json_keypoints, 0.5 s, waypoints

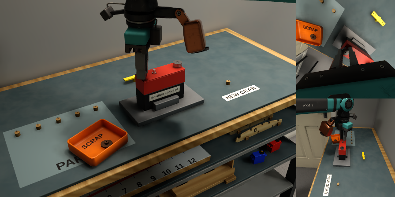R 633 461 129, 0 0 -100, 78 -63 0, 19. Camera 6 755 520, 74 -36 -56, -45 -89 -2
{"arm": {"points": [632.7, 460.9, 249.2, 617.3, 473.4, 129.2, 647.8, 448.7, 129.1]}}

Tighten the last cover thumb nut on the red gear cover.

{"arm": {"points": [632.9, 461.6, 249.7, 605.3, 461.5, 129.8, 659.6, 461.4, 129.6]}}
